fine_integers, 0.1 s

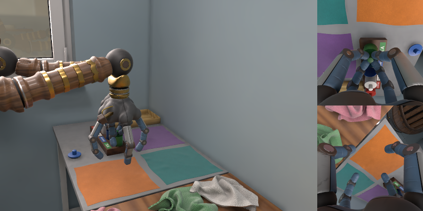R 602 -80 939, 0 0 -100, -14 99 0, 110, tips 0 -65 179, 65 0 178, 0 65 178, -64 0 179. L 651 237 871, 0 0 -100, -60 -80 0, 15, tips 0 18 176, 17 0 175, 0 -16 175, -18 0 176. Base. Camera 447 -871 1341, 32 90 -30, 95 -33 3
60208,-7965,93875,-2278,31312,29,10966,0,-6465,17901,6464,2,17844,2,6461,17844,-6446,3,17891,65099,23724,87144,-29821,9875,28,1512,0,1842,17637,1683,-10,17524,-40,-1630,17549,-1765,6,17560,0,0,0

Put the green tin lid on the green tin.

60191,-7961,93887,-2278,31311,27,11004,0,-6439,17860,6501,2,17849,2,6501,17849,-6431,2,17848,65125,23719,87449,-29823,9875,21,1324,0,1804,17585,1661,-10,17472,-40,-1615,17499,-1726,4,17494,2,0,0
